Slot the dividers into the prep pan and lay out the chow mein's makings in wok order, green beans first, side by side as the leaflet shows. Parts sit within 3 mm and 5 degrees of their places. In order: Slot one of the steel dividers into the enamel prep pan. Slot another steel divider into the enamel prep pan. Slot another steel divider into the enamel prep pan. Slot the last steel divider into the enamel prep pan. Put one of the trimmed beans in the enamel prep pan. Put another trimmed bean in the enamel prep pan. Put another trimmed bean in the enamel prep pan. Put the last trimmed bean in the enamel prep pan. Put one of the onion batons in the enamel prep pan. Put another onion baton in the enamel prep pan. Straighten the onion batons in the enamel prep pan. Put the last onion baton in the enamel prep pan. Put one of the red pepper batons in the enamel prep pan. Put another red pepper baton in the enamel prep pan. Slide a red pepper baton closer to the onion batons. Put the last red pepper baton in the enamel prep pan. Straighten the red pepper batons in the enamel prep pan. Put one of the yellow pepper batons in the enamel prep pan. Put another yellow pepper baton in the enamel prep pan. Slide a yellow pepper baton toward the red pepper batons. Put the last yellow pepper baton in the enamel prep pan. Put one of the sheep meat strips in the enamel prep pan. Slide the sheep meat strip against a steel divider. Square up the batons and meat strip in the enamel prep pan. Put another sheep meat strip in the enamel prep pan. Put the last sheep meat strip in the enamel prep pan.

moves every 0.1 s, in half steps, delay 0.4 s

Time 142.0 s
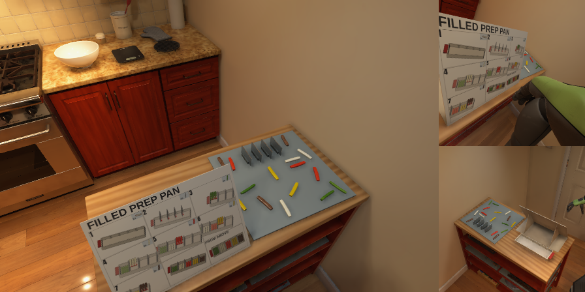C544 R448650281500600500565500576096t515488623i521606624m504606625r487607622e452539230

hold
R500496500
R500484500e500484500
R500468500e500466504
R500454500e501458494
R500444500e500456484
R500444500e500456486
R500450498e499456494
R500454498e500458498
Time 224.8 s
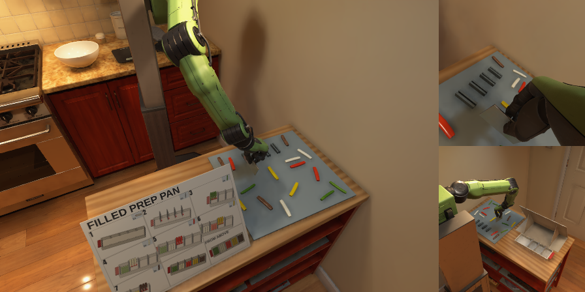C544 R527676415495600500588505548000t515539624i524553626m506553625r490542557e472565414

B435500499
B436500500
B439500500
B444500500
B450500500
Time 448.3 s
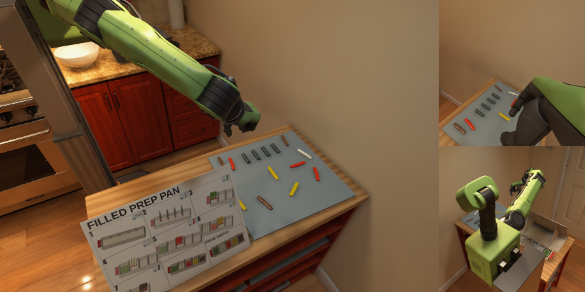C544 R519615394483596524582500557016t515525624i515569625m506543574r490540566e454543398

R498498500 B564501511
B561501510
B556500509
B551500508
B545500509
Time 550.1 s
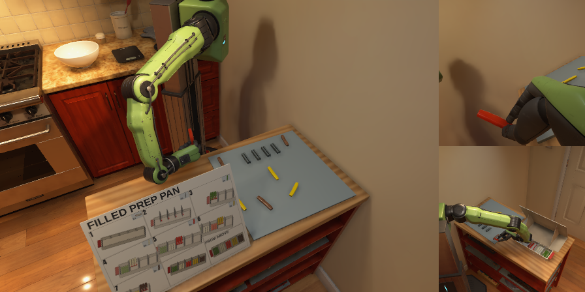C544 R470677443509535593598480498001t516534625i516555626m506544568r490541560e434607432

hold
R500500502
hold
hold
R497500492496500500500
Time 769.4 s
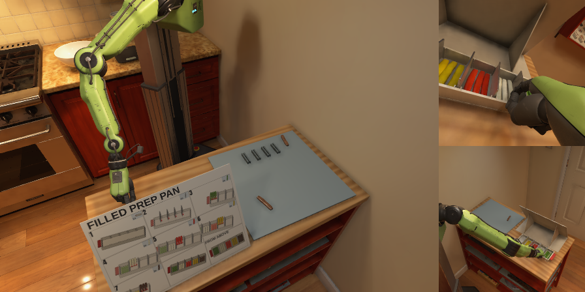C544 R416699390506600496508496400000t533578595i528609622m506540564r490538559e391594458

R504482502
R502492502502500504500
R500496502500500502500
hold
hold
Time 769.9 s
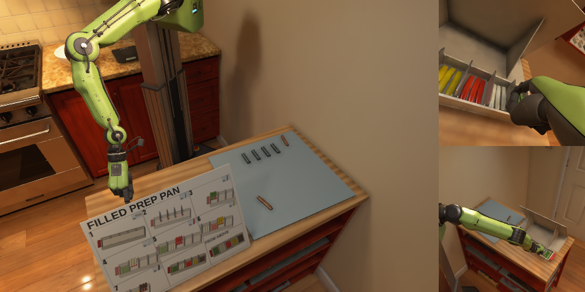C544 R416690390497600499509499400000t533578595i528610622m506540564r490538559e394580448

R498506498500502496500
R496514496499502492500
R496526498500504486500
R498536500498506482500
R500540500498504484500
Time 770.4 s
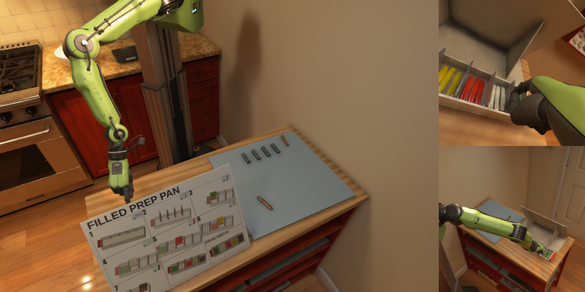C544 R416689390496600499509499400000t533578595i528610622m506540564r490538559e394580449

R504538500497502490500
R504530500497502494500
R504520500
R502512500498500498500
R500510500
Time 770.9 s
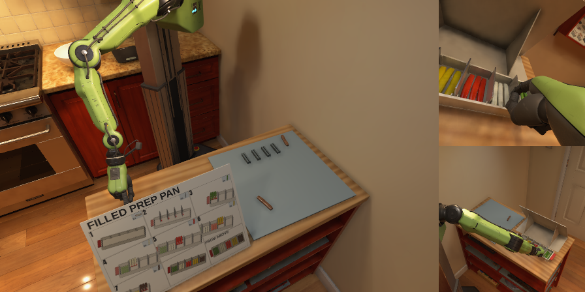C544 R416697390509600498505497400000t533578595i528610622m506540564r490538559e391595458

R500508500
hold
R500504502
Ri500500499
hold
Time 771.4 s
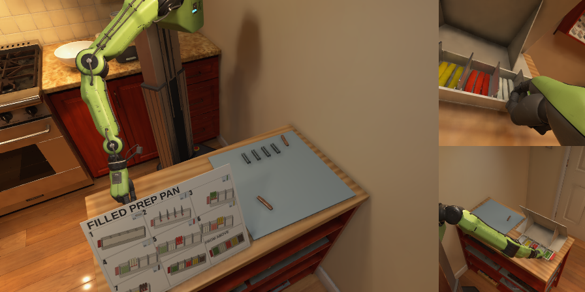C544 R417702390512599496505496400000t533578595i529610622m506540564r490538559e392601461

hold
R497500506i500498501
R497500508
R495500509i500498501
Ri500497501
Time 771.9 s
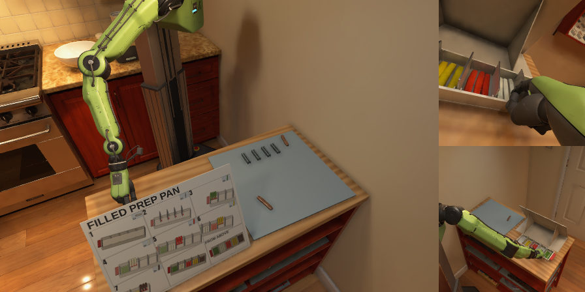C544 R417703389512599495505495400000t533578595i529611620m506540564r490538559e393602461

Ri500496502
R497498508
Ri499495502
Ri499494502
R497498506502500500500
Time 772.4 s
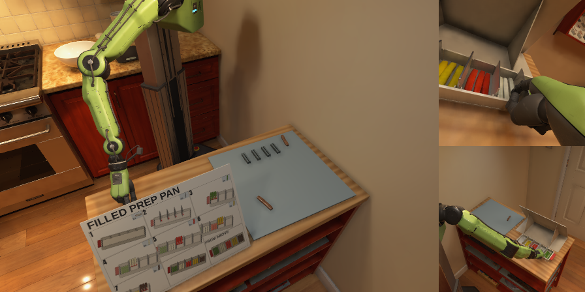C544 R417703390512599496505495400000t533578595i530613620m506540564r490538559e392602461

hold
R497496506502500502500i498495502
R497492506
R498484504502500502500
R498474502504498504500
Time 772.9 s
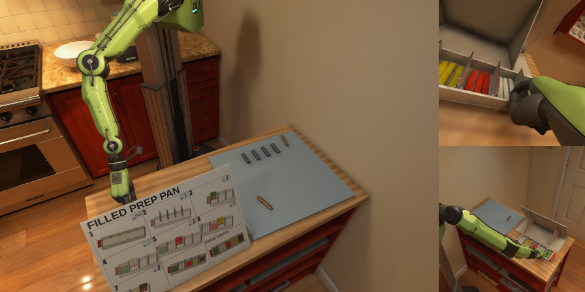C544 R417702390512599496505496400000t533578595i529610621m506540564r490538559e392601461

R500462500503498506500i501502499
R500456500503498510500i501504499
R502460500503498512500
R502468500503498510500
R502478502503500508500
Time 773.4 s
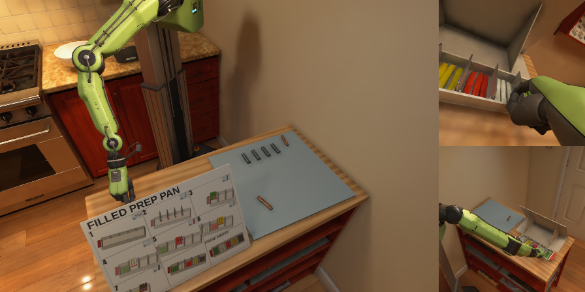C544 R416697390508600498506498400000t533578595i528606623m506540564r490538559e391592457

R504486504501500506500
hold
hold
R498498500
hold
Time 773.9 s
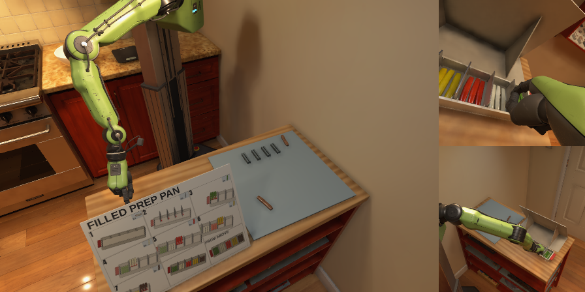C544 R416689390499600500507500400000t533578595i529610622m506540564r490538559e394579448

hold
R498504500
R496510498498498498500
R496522500497498494500
R498532500497498492500
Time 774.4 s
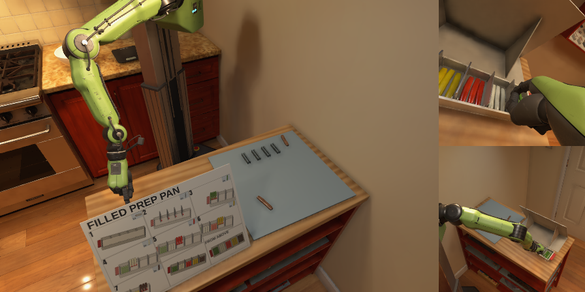C544 R416689390499600500507500400000t533578595i529610622m506540564r490538559e395579448

R500536502497500492500
R502538502497500492500
R502532502497500494500
R502522500
R502512500498500498500
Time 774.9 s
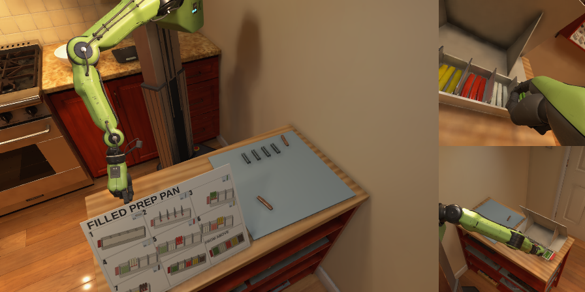C544 R415695390504600498508498400000t533578595i529610622m506540564r490538559e391590455

hold
hold
hold
R500502500
R500506500e500506500
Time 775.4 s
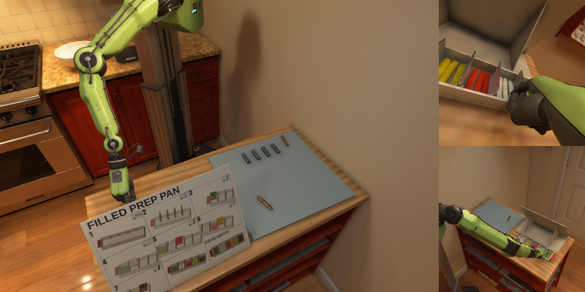C544 R416701390508600497508496400000t533578595i529610622m506540564r490538559e391598460

R500508500e500508498
Ri500501499
hold
R500502502
Ri500499500
hold
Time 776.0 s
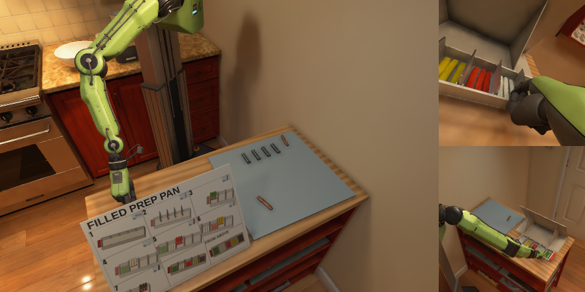C544 R416702390508600496508496400000t533578595i529610621m506540564r490538559e391600460

hold
R500500502
R500500500
R500500500i500498501
R500500500
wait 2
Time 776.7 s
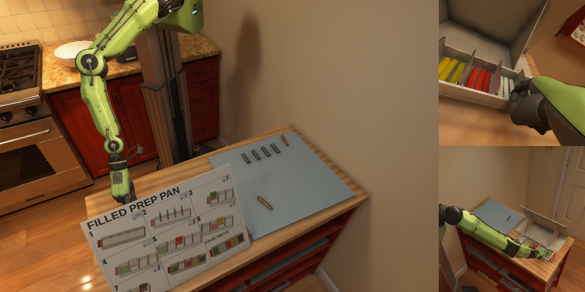C544 R416702390508600496508496400000t533578595i529610621m506540564r490538559e392600460

hold
R500496502
R500484502e498480500
R500466502e498462498
R500454504500500500500i500501500e496450496
R500452504e498450498
R500458504e500460502
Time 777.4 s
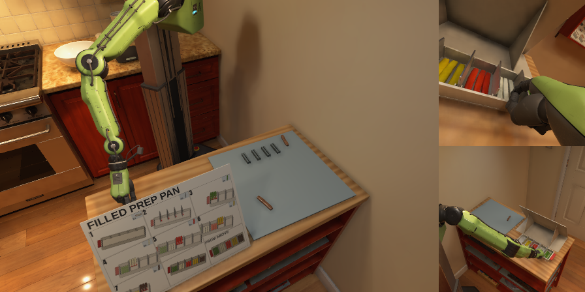C544 R416702389508600496508495400000t533578595i529609621m506540564r490538559e392600460

R500474502e501476506
hold
hold
hold
hold
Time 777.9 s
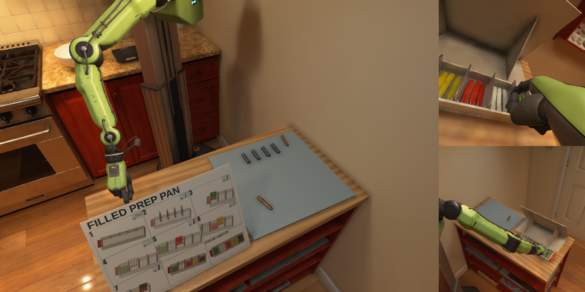C544 R416690390508600496508496400000t533578595i529610622m506540564r490538559e392588460

hold
R508498505
R513498508500500502500
R523498511500500504500
R530496515500500504500
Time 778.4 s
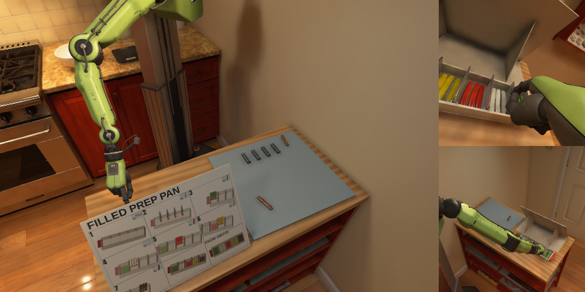C544 R416690390508600496508496400000t533578595i529610622m506540564r490538559e392588460

R536496520500500504500
R540500523500502504500
R536502520498504502500
R528500515498504502500
R521500510500504500500
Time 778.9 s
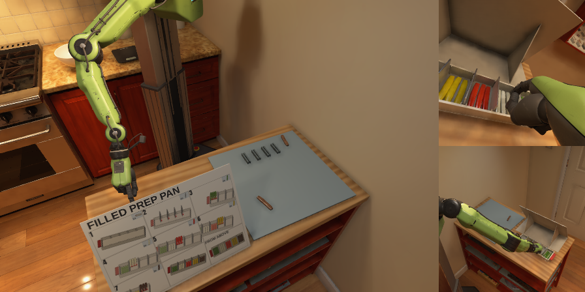C544 R422689392506600496508495400000t533578595i529610622m506540564r490538559e391587460

R515502510
hold
R502500502500500500500
R500498500
hold
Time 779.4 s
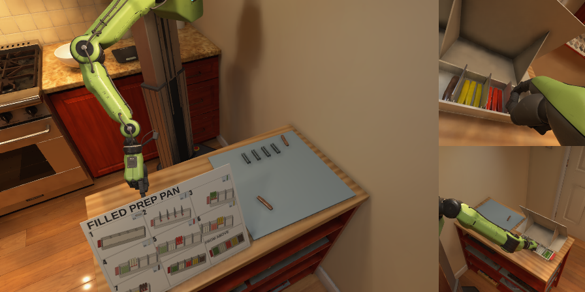C544 R430690397504600495504494400000t533578595i529610622m506540564r490538559e392590461

R500500500
R500510500e500512500
R500526500e500528500
R500540500e502542502
R500546500e504550504
R502544500e502546504
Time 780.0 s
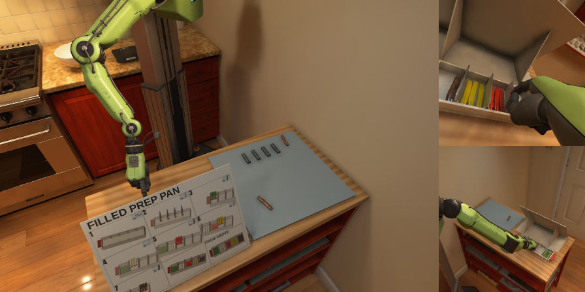C544 R430690397504600495504494400000t533578595i529610622m506540564r490538559e392590461

R502534500e498534496
R500516500e497514492
hold
hold
hold
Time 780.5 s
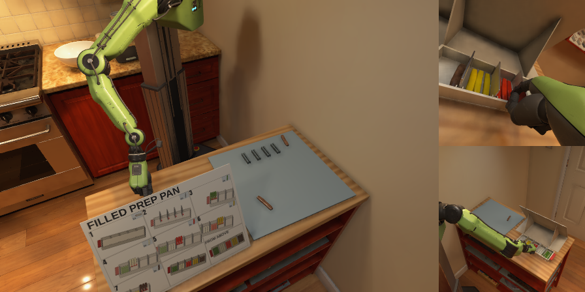C544 R431702397504600495504494400000t533578595i529610622m506540564r490538559e392602462

hold
hold
R498502500i500499500
hold
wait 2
R498500502
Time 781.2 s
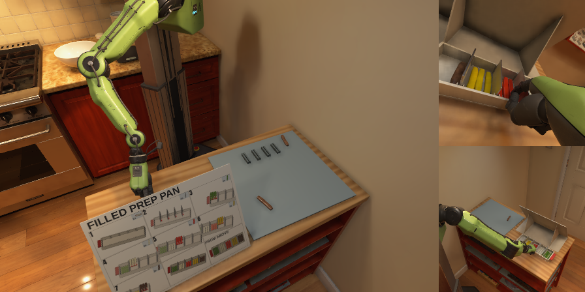C544 R431702397504600494504494400000t533578595i529610621m506540564r490538559e392603461

R498490502e500490500
R500474502e500474500
R500460502e500460500
R500454502e498454498
R500456502e498456498
R500468502e502468504
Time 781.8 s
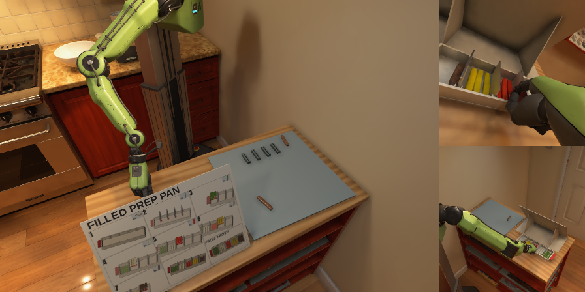C544 R430699396504600494504494400000t533578595i529609621m506540564r490538559e392600461

R500484500e502486504
hold
hold
R500498500500500500500
hold
